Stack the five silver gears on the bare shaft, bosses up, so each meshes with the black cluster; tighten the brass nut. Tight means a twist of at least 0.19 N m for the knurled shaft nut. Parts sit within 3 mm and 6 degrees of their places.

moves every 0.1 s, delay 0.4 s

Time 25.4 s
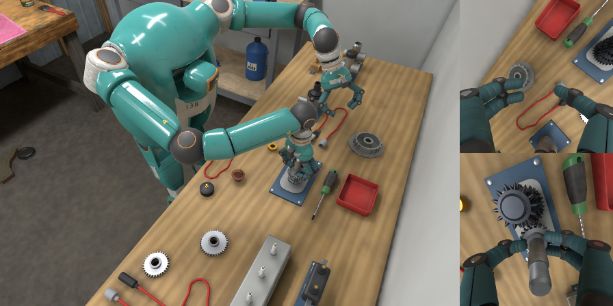C547 R554690402510599503568495427022t500479629i512519631m488519630e476640381 L594661443539586468408536483040t500532631i512474630m488475630e571626534

Lm500499500
Lm500499500
hold
Rt500505498i500496498m500495497 L496502502501500501500t500499499
R500500500t500501500i500499500m500499500 L488506507503502503500
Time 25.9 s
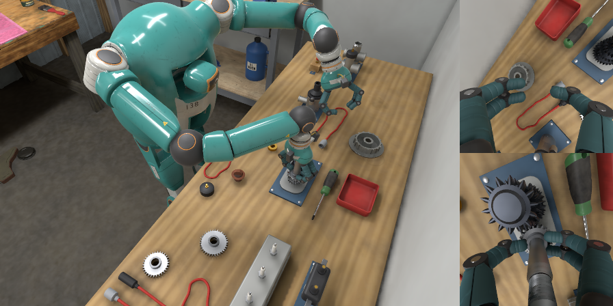C547 R554691402510599503568495427022t500479629i512519631m488519631e476641381 L594661443539586468408536483034t500528631i512477631m488477630e571626534

Rt500498500i500502500m500502500 L478511512505505504500
R500499500t500497500i500503500m500503500 L468516517507508506500
R500493500t500497500i500503500m500504500 L463519520508510507500
R500483500e501488496 L461520521509511508500
R500470500t500499500i500502500 L461522520510512509500
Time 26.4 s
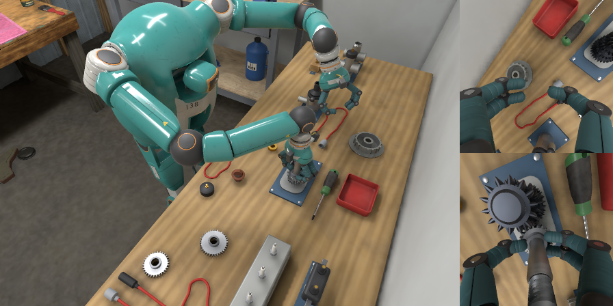C547 R554691402510599503568495427023t500478630i512519631m488519631e476641381 L590663445536588470407534486031t500525629i512477631m488476630e571626536

R499459500 L464523519509512509500
R500451500499500498500 L469526517508511510500
R500450500498501496500 L476531513507509511500
R496456493497502493500 L484532508505506509500
R491467483496504488500 L492526504
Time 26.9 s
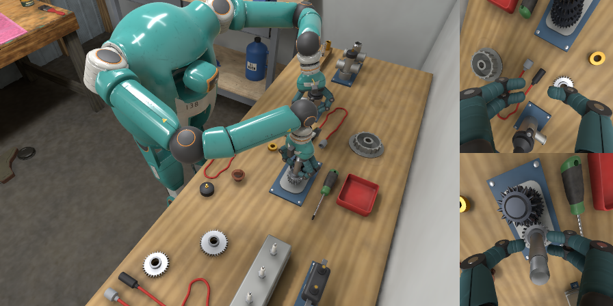C547 R554681402511599503568495427030t500475629i512523631m488523631e477634380 L569674455518596480403520510031t500525629i512477631m488476630e570629541

R485482472494505485500 L497516501
R480498462492506485500 L499506500500500500500
R476508457492507487500e454511470
R472511457493507490500e453509474
R469511458494507494500
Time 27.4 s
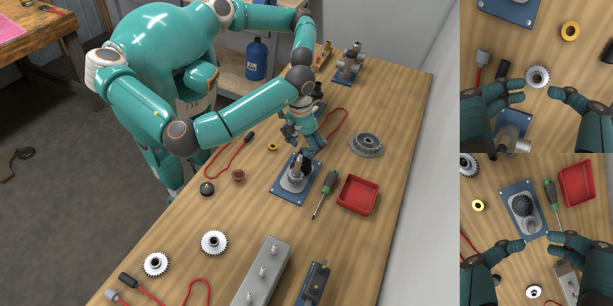C547 R552659397526597497562481424031t500475629i512523631m488524631e469627370 L559689461503599487403506523031t500525629i512477631m488476630e568635542

R467511460496508498500
R465510462498508500500
R463509465499508502500
R461509468500508503500
R458509470500507504500
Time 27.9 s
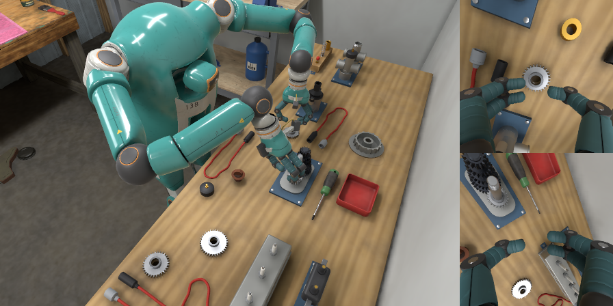C547 R538663373542589480547460421031t500475629i512523631m488524631e444632357 L559690461503599487403506523031t500525629i512477631m488476630e568635542

R456510471500507504500e459493494
R455509474500508503500
R454509477501508503500
R452508479501508504500
R451508481502507505500
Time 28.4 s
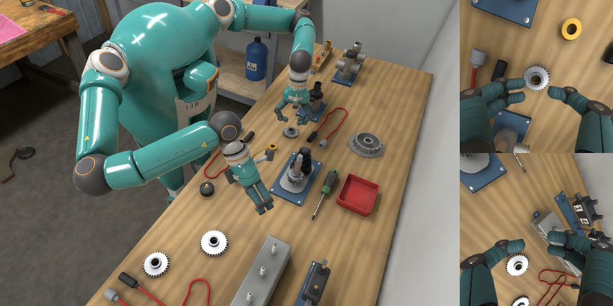C547 R514669353534590473535461415031t500475629i512523631m488524631e422632352 L559690461503599487403506523031t500525629i512477631m488476630e568635542

R451508484504507505500
R451507486506507506500
R450507487508506506500
R449507488510505505500
R450508489512504503500
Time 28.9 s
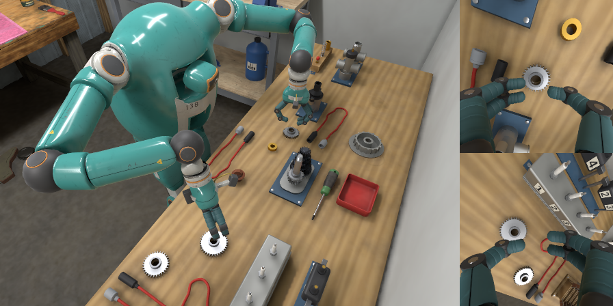C547 R490673342524593471526465410031t500475629i512523631m488524631e399626353 L559690461503599487403506523031t500525629i512477631m488476630e568635542

R454514491512503502500
R461524493512503501500
R474528495509502501500
R488525497
R496518499501500500500
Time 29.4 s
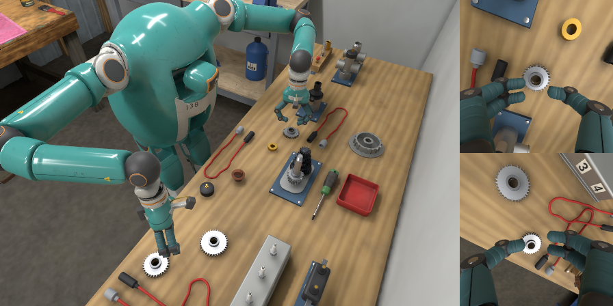C547 R462678335514598487519484403031t500475629i512523631m488524631e379612360 L559690461503599487403506523031t500525629i512477631m488476630e568635542

hold
R500501500
hold
hold
hold
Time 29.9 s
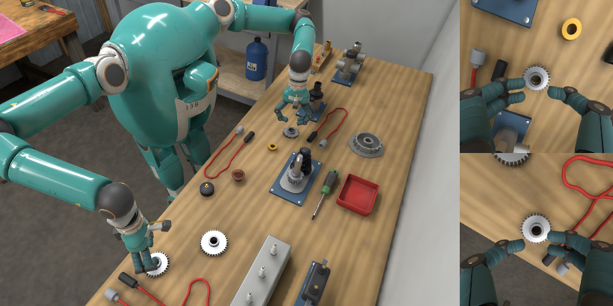C547 R452690333513599497517495402031t500475629i512523631m488524631e377613361 L559690461503599487403506523031t500525629i512477631m488476630e568635542

L500508500
L500516500
L500521499
L500522499
L500518500
L500512500
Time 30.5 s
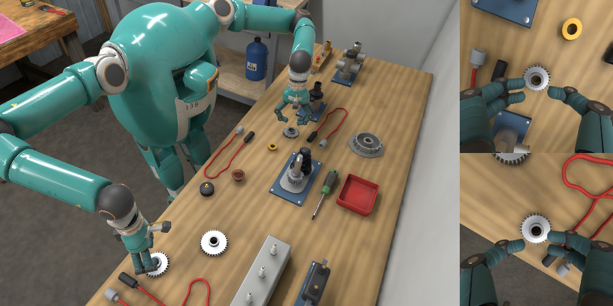C547 R452690333513599497517494402031t500475629i512523631m488524631e377613361 L559693461503599487403506523031t500525629i512477631m488476630e568637542

L500506500
hold
hold
hold
Lt500500501m500500501
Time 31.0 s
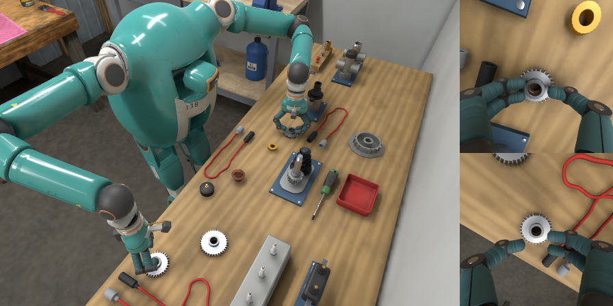C547 R452690333513599497517494402031t500475629i512523631m488524631e377613361 L559701460503599487403506523031t500525629i512477631m488476630e567641542

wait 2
Lt500495500i500505500m500505500
hold
Li500502500m500505500
Lt500502500m500500501
Lt500498498i500504498m500503499
Lt500493496i500508496m500506497
Lt500490495i500510496m500509496
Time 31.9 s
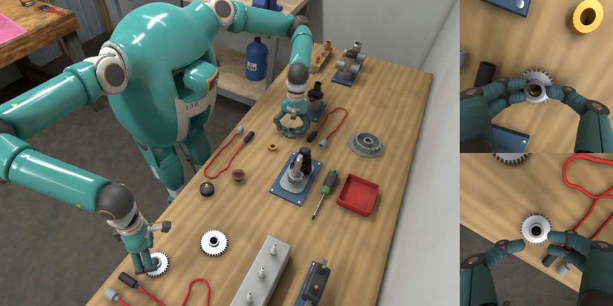C547 R452690333513599497517494402031t500475629i512523631m488524631e377613361 L559701460503599487403506523026t500522629i512479631m488480631e567641542

hold
L500494500t500489496i500509497m500509497
L500484500t500489495
L500470498500502499500i500510496m500509496
L500458496499504496500m500510495
L500453490498507493500
L501454481498510491500
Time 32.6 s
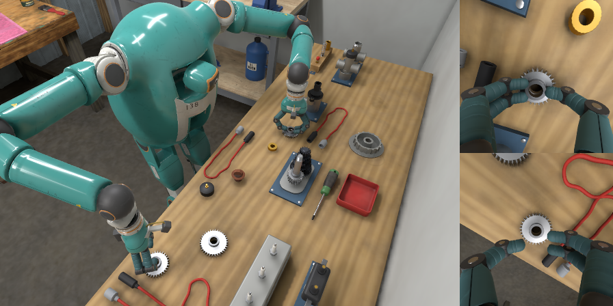C547 R452690333513599497517494402031t500475629i512523631m488524631e377613361 L559698460503599487403506523023t500520629i512481631m488480631e567640542

L502460470497511491500
L503468461496512492500
L503477455496513494500
L504485451496513496500
L504489450499513499500
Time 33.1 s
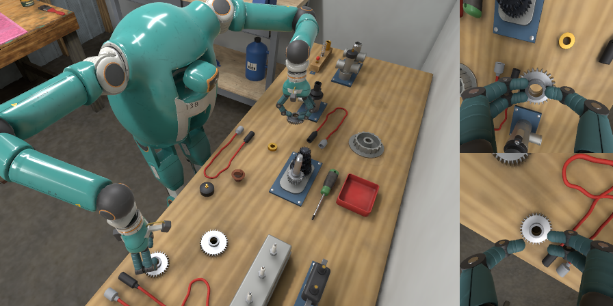C547 R452690333513599497517494402031t500475629i512523631m488524631e377613361 L560675452513597482409519536023t500520629i512481631m488481631e571629534

L505491450503513503500
L506491451505512507500
L505493457507510509500
L504494468507508508500
L502495478506505506500
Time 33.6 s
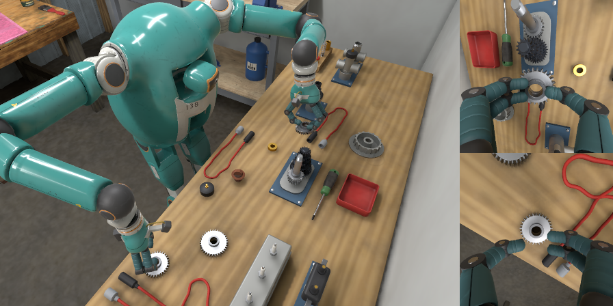C547 R452690333513599497517494402031t500475629i512523631m488524631e377613361 L563666425511597477421523557023t500520629i512481631m488481631e570627510

L502497488503502503500
L501499496
L500500500500500500500
hold
hold
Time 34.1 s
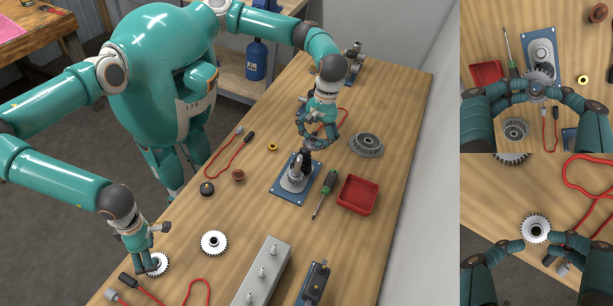C547 R452690333513599497517494402031t500475629i512523631m488524631e377613361 L564664409496599488427505568023t500520629i512481631m488481631e564622490

hold
R501508500 L493499495500502500500
R501517500e504509497 L484500489500504500500
R502523500e503512497 L477501483500506500500
R502524499e504514497 L476503483500507500500
R501520500 L484507489
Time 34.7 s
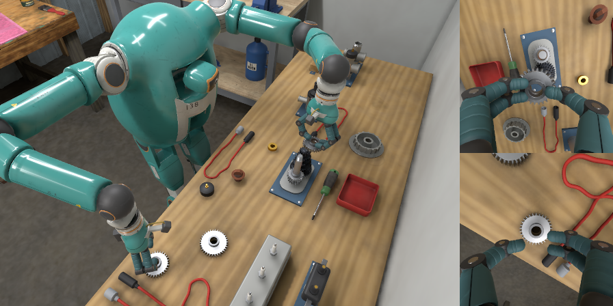C547 R452691333513599496517494402031t500475629i512523631m488524631e377614361 L563664409495599488428505569023t500520629i512481631m488481631e563622489

R501512500 L494512496
R500507501 L499516500
L500513500
L500511500
L500513500
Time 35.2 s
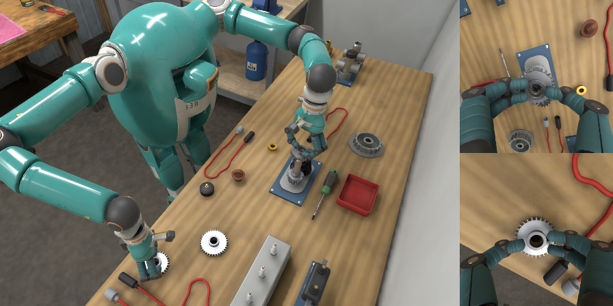C547 R453702333513599497517495402031t500475629i512523631m488524631e379620360 L554667402494599488434505575023t500520629i512481631m488481631e559624482

L500518500
L499525501
Rt500500501 L499524501
L500520501
L500515501
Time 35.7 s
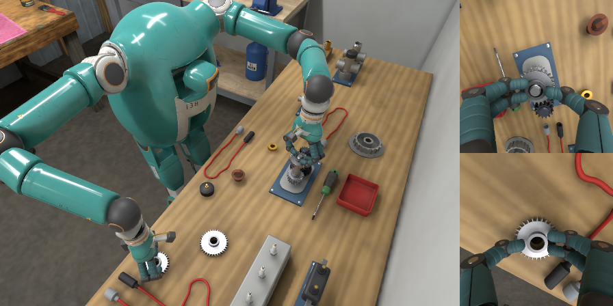C547 R453702333513599497517494402031t500475629i512523631m488523631e379620360 L554676402494599488434505575023t500520629i512481631m488481631e559628483

R500501500 L499511501
L499506501
hold
hold
L500499500500500500500
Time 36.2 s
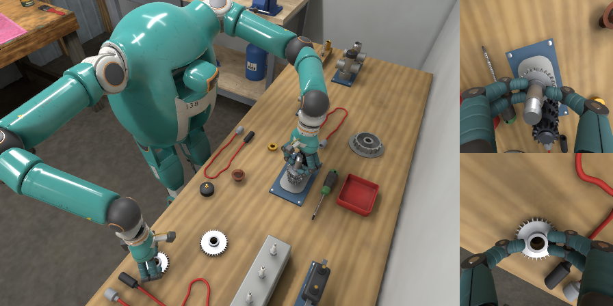C547 R453702333513599497517495402030t500476629i512523631m488523631e379620360 L554686402495599488434505575023t500520629i512481631m488480631e559633483

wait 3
Rt500502501i500497500m500498500 L500500500t500491496i500509496m500509495
Rt500505500i500495500m500495500 Lt500496498i500504498m500504498
R500501500i500495500 L499501501t500501500i500499500m500499500
Ri500500499m500495500 Lt500502500i500498500m500498500
Rt500499500i500498499m500499500 L500501501t500504500i500497500m500497500
Rt500503497i500495497m500496498 L500501501t500505501i500496500m500496500
Rt500508495i500491496m500493496 Lt500505500i500495500m500494500
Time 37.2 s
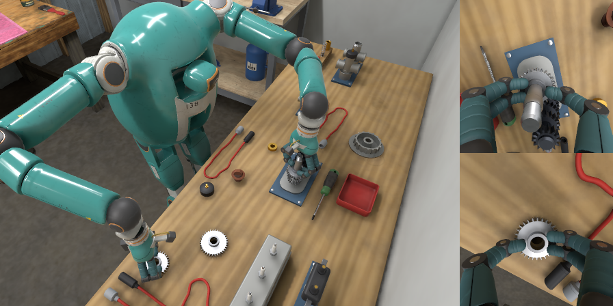C547 R453702333513599497517494402025t500478629i512521631m488521631e379620360 L554686402495599488434506575023t500520629i512480631m488480631e559633483

Rt500510495i500490496m500491496 Lt500504501
Rt500507497i500493498m500494498 Lt500504501m500495501
hold
R500500500 Lt500503501i500500499
R500491500
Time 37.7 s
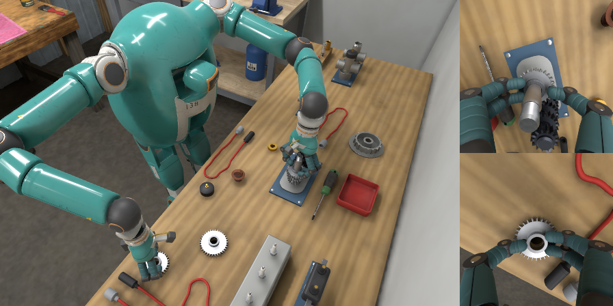C547 R453702333513599497517494402023t500479628i512520630m488519630e379620360 L554686402495599488434505575034t500526629i512474631m488475630e559633484

R500479500 L500499500
R502463500496499500500t500508496i500492497m500493497 L500492500
R504451501491497501500t500510495i500491496m500492496 L500482500m500501500
R511448503488496501500t500511495m500491496 L500468500t500499500
R520451504487496500500 L500458500
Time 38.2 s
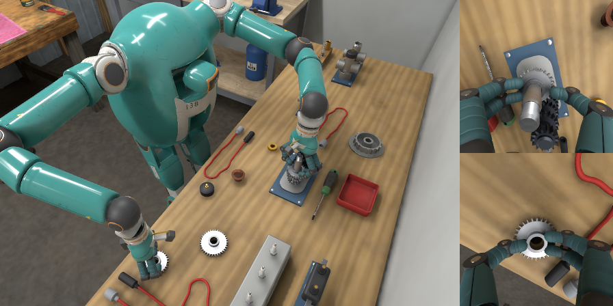C547 R453698333513599497517495402023t500479629i512519631m488519630e378617360 L554686402495599488434505575038t500528629i512474630m488472631e559633484

R533464505488495499500 L502453502499497500500t500498500m500501500
R545479506490494498500 L505454505498493499500
R552490508492493497500 L512465512496489498500
R553495510494492496500 L520480520495486497500
R553496513496491496500 L524493525494484497500
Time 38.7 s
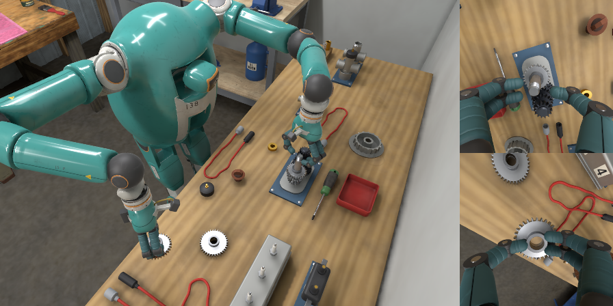C547 R462673335514596477524474407022t500479629i512519631m488519631e380610360 L554668402495599487433506574037t500528630i512474630m488473631e560623483

R552496515497491496500 L523499525494484496500
R551496518498491496500 L522503523494484496500
R550496521498491496500 L521503521494484497500
R548496524499491497500e542508499 L521503522494484497500e507508528
R546496527499491497500 L521503522494484497500
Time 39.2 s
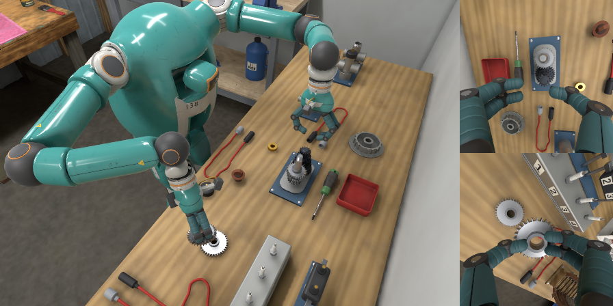C547 R491670341525592470536462414022t500479629i512519631m488519631e403626352 L564657413506597477417517552036t500527630i512474630m488473631e567620498

R544495530500491497500 L521504522495484497500
R542496533502491499500 L521503522495484497500
R540495536504490501500 L522503523494484497500
R538494539507490503500 L523504524494485496500
R535494541509491507500 L524504524494485496500
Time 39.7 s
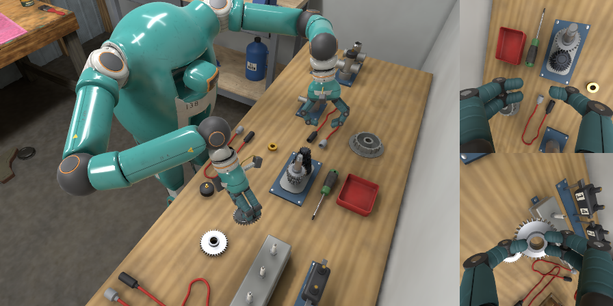C547 R518667356535590474548459422022t500479629i512519631m488519631e426632353 L576659425521593470406528522036t500527630i512474630m488473631e571623514

R532495542510492509500 L524503524495486497500
R528495541510492511500 L521503522496489498500
R524495538510493512500 L516502517497492499500
R518496531508495510500 L509501509499496499500
R511497521505497507500 L503500503
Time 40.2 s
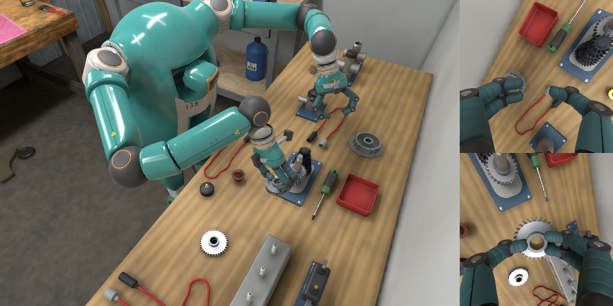C547 R538665378529595492564474428022t500479629i512519631m488519631e453632361 L589660438536588468407535491036t500527630i512474630m488473631e571624530

R505498511502498504500 L500501500500500500500
hold
hold
hold
hold
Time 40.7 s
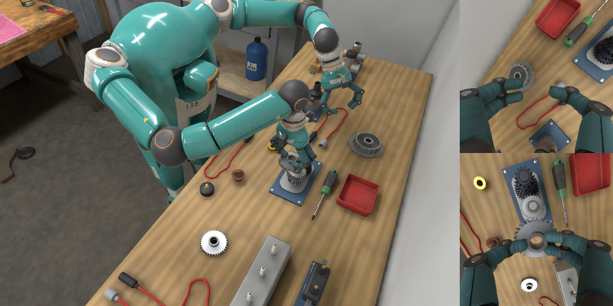C547 R546663393513599505573494432022t500479629i512519631m488519631e469628371 L594661443539587469408535483036t500527630i512474630m488473631e571624535

R507500507501501500500
R514501515
R518503520500501500500
R519506520499502500500e517496516
R512510513
R504512505
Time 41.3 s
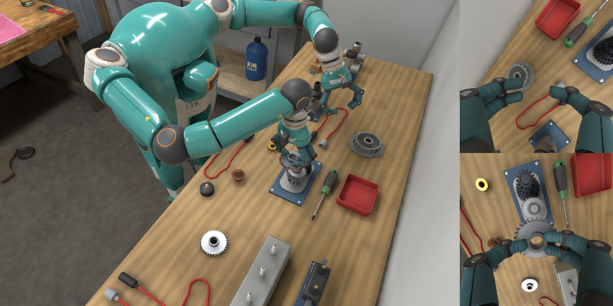C547 R548664395512599506572495431022t500479629i512519631m488519631e472628374 L594661443539587469408535483036t500527630i512474630m488473631e571624535

R500513500
R499513500m500490495
R500513500
R500513500
R499516500
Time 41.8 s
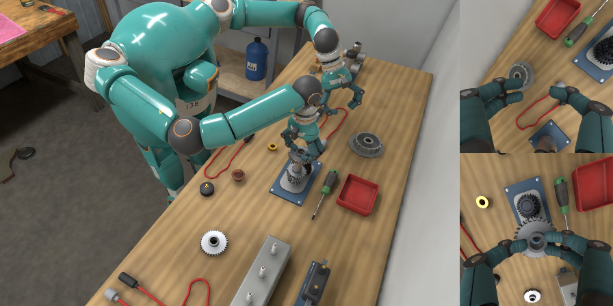C547 R554669402512599505571494430022t500479629i512519631m488519631e477629379 L594661443539587469408535483036t500527630i512474630m488473631e571624535

R499518500
R499516500
R499511500
R499505500
hold
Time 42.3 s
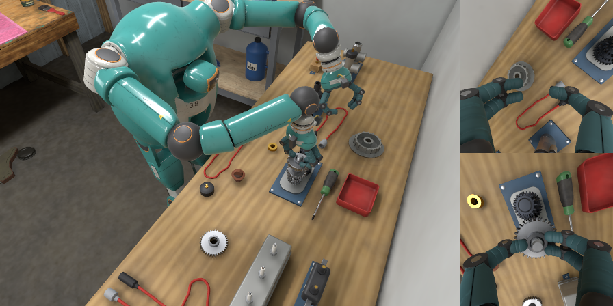C547 R554677402513599505571494430022t500479629i512519631m488519631e476634379 L594661443539587469408535483036t500527630i512474630m488473631e571624535

hold
R499501500t500505497i500495498m500495497
Rt500501500i500499500m500499500
R499501500t500498500i500502500m500502500
Rt500497500i500503500m500503500
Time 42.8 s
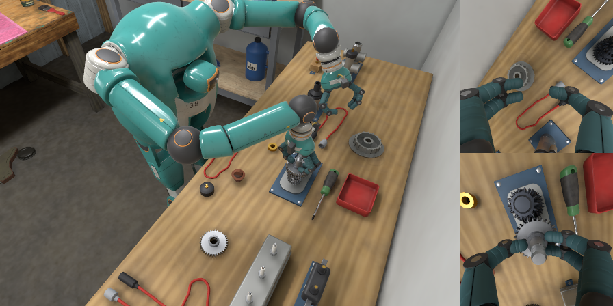C547 R554681402513599505571494430022t500479629i512519631m488519631e475636379 L594661443539587469408535483036t500527630i512474630m488473631e571624535

R500501500t500496500i500503500m500504500
hold
Ri500502500m500503501
Rt500498501i500501500m500503501
Rt500498501
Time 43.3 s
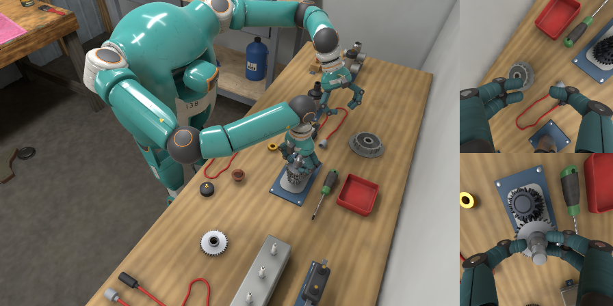C547 R554682402512599505571494430027t500477629i512522631m488521630e475636379 L594661443539587469408535483036t500527630i512474630m488473631e571624535

R500500500
R500494500m500502501
R500484500m500502501
R500471500t500501500m500501500 L500499500
R500460500500500499500m500499500
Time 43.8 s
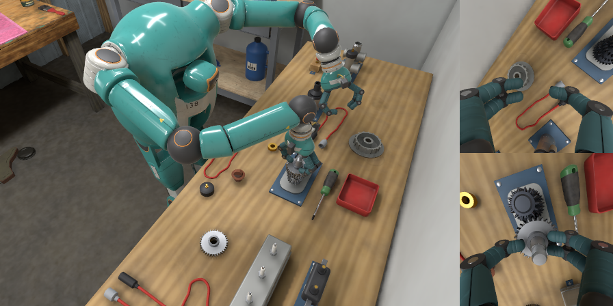C547 R554682402512599505571494430031t500475629i512524631m488523630e475636379 L594661443539587469408535483036t500527630i512474630m488473631e571624535

R499456498498502496500
R495460493496505490500i500500499e488482485
R489474484494507486500
R481495471493508486500
R475511463493509488500
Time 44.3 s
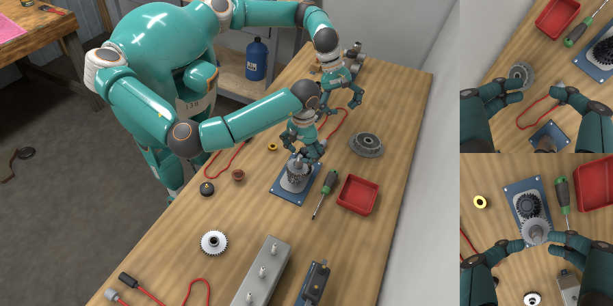C547 R554665402515599503570491429031t500475629i512524631m488524631e476628378 L594661443539587469408535483036t500527630i512474630m488473631e571624535

R472514462494510489500
R469514463495511492500
R466515464496511495500
R464514466498510498500
R462514467500510501500e461502487
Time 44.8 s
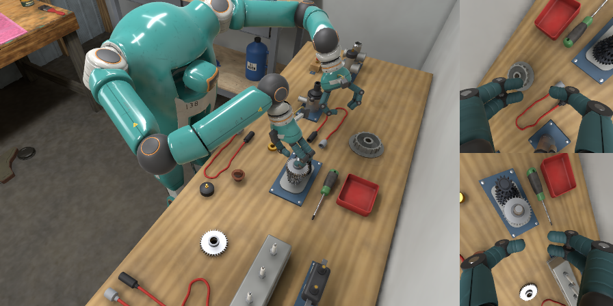C547 R544662386538592488553467422031t500475629i512524630m488523631e456631363 L594661443539587469408535483036t500527630i512474630m488473631e571624535

R462513469502511504500e463499490
R461513472504510505500e465499493
R459511474505510506500
R456513475507509508500
R456511477509508509500
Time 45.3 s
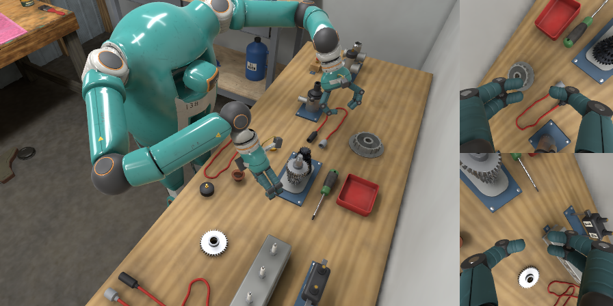C547 R524670367537590478536464414031t500475629i512524630m488523631e434635354 L594661443539587469408535483036t500527630i512474630m488473631e571624535

R456511478511507509500
R461517482511506508500
R470527486511505507500
R482531491508504505500
R492526496
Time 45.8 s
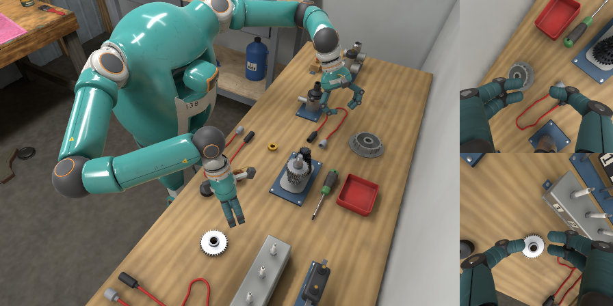C547 R498677352519598489524484404031t500475629i512524630m488523631e414633352 L594661443539587469408535483036t500527630i512474630m488473631e571624535

R498517500
R500507500
hold
hold
hold
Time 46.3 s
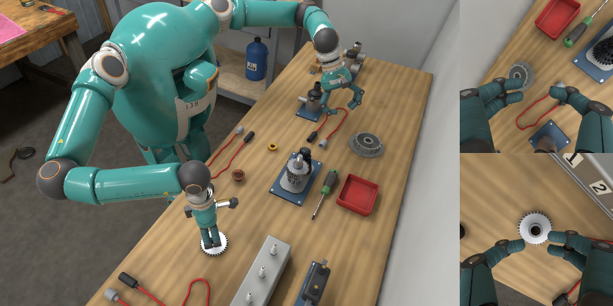C547 R491690349513599497520495402031t500475629i512524630m488523631e408637353 L594661443539587469408535483036t500527630i512474630m488473631e571624535

hold
R501507501
R501516501
R501522500
R501523500
R501519500
R501513500
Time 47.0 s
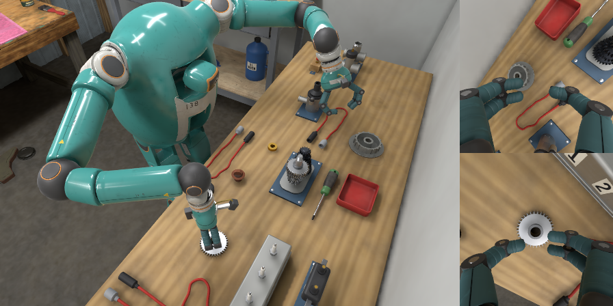C547 R491692349513599497520494402031t500475629i512524630m488523631e408639353 L594661443539587469408535483036t500527630i512474630m488473631e571624535

R500506500
R499502500
hold
hold
hold
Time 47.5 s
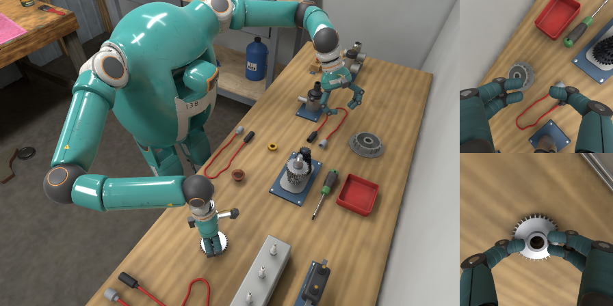C547 R491702349513599497520494402031t500475629i512524630m488523631e409643354 L594661443539587469408535483036t500527630i512474630m488473631e571624535

Rt500504500i500495500m500495500
hold
Ri500495500m500495500
Rt500500501i500501500m500500501
Rt500502499i500497499m500497499
Rt500506497i500493497m500494497
Rt500510494i500490495m500491495
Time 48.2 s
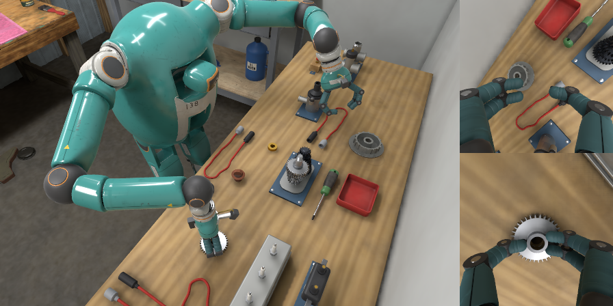C547 R491702349513599497520494402025t500478629i512521631m488520631e409643355 L594661443539587469408535483036t500527630i512474630m488473631e571624535

Rt500509495i500491496m500492496
R500495500t500510495i500490496m500490496
R500484500e500489497
R501468500497499498500
R502455501493496497500
R504449502490494496500
R509448504488493495500
R520458508488492494500
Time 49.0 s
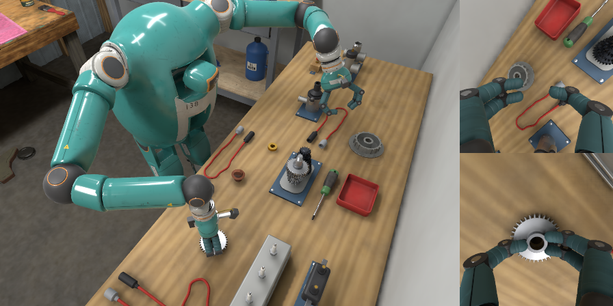C547 R491698349513599496520494402022t500479629i512519630m488519630e408639353 L594661443539587469408535483036t500527630i512474630m488473631e571624535

R535473512489491494500
R545485516491490494500
R548491519493489494500
R546493522496488496500
R544493526499488498500
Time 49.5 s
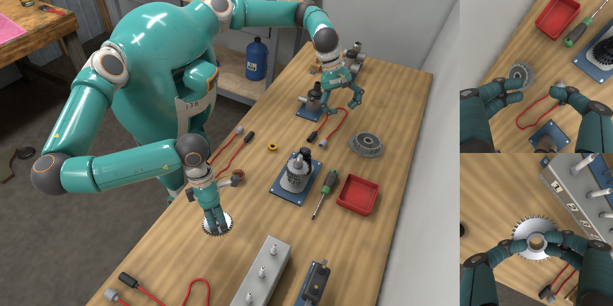C547 R498673351524595479530472409022t500479629i512519630m488519631e413631352 L594661443539587469408535483036t500527630i512474630m488473631e571624535

R542493530501488501500
R541493533504488504500
R537492535507488507500e547492514
R533492537509488509500e546489517
R527493536509490510500
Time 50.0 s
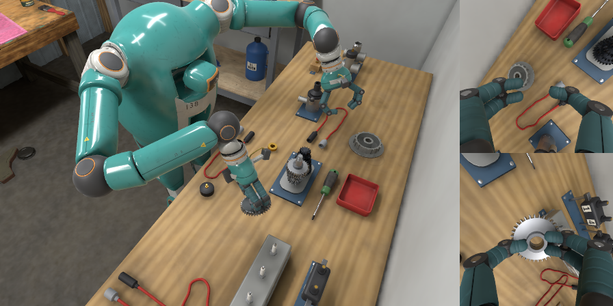C547 R523668364536591478547462420022t500479629i512519630m488519631e436634355 L594661443539587469408536483036t500527630i512474630m488473631e571624535

R522493534509492511500
R517494529508494510500
R511496522505495507500
R506498512503497504500
R502498505501499502500
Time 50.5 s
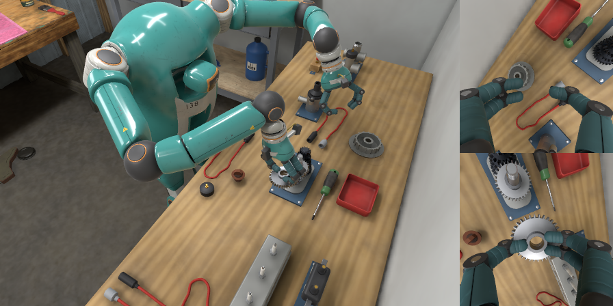C547 R541665384523597498567482428022t500479629i512519631m488519631e461629365 L594661443539587469408535483036t500527630i512474630m488473631e571624535

hold
hold
hold
hold
R507499507500502500500
